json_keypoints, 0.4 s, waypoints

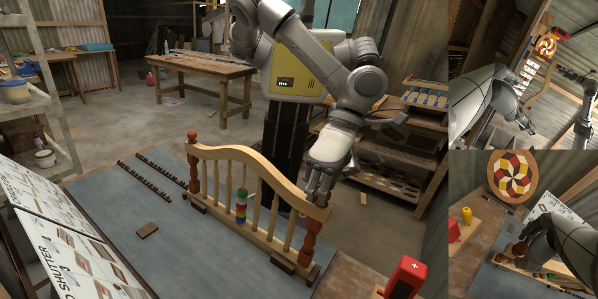R 707 51 1052, -9 6 -99, 81 -58 -11, 42, tips 14 21 134, 26 80 135, 7 79 135, -11 43 71. L 260 139 834, 32 -56 77, -84 22 50, 104, tips 9 10 133, 25 -112 135, 6 -113 135, -11 -113 131. Base. Camera 1168 -89 1395, -85 -17 -49, -20 98 2
{"right": {"points": [717.1, 43.4, 1171.6, 681.4, 69.1, 1055.7, 731.7, 33.1, 1049.0], "thumb": [13.8, 21.4, 134.1], "index": [26.0, 80.2, 135.2], "middle": [6.5, 79.5, 135.1], "ring": [-11.2, 43.1, 71.1]}, "left": {"points": [222.4, 205.9, 742.0, 208.5, 152.6, 865.3, 312.0, 125.6, 803.2], "thumb": [8.8, 9.9, 133.1], "index": [24.9, -112.5, 134.8], "middle": [6.5, -112.6, 135.3], "ring": [-11.4, -113.3, 131.3]}, "base": [0.0, 0.0, 0.000]}

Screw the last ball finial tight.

{"right": {"points": [708.2, 54.8, 1211.7, 672.6, 80.4, 1095.7, 722.7, 44.5, 1089.0], "thumb": [13.6, 21.1, 134.0], "index": [25.9, 80.1, 135.2], "middle": [6.6, 80.0, 135.1], "ring": [-10.9, 43.8, 70.8]}, "left": {"points": [222.3, 205.7, 742.2, 208.4, 152.3, 865.4, 311.9, 125.3, 803.3]}}
